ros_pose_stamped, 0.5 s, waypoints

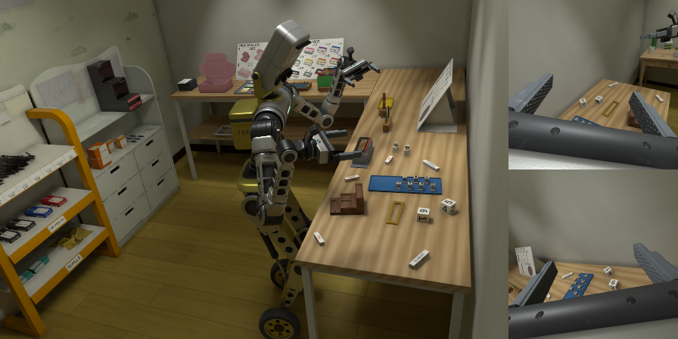R 361 -386 397, 92 38 -10, 36 -91 -18, 110. L 422 196 423, 40 -92 -7, -88 -35 -33, 110. Base. Camera 385 -1643 1009, -24 85 -47, 97 19 -14
right_pose: {position: {x: 0.3610, y: -0.3864, z: 0.3973}, orientation: {x: -0.736, y: -0.079, z: -0.644, w: 0.192}}
right_gripper: {position: 0.1100}
left_pose: {position: {x: 0.4223, y: 0.1960, z: 0.4227}, orientation: {x: 0.536, y: -0.498, z: 0.624, w: 0.275}}
left_gripper: {position: 0.1100}
base: {forward: 0.0000, left: 0.0000, turn_left: 0.000}

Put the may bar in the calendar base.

right_pose: {position: {x: 0.3617, y: -0.3861, z: 0.3967}, orientation: {x: -0.737, y: -0.079, z: -0.644, w: 0.192}}
left_pose: {position: {x: 0.4218, y: 0.1968, z: 0.4229}, orientation: {x: 0.536, y: -0.498, z: 0.624, w: 0.274}}
base: {forward: 0.0386, left: -0.0052, turn_left: -0.248}
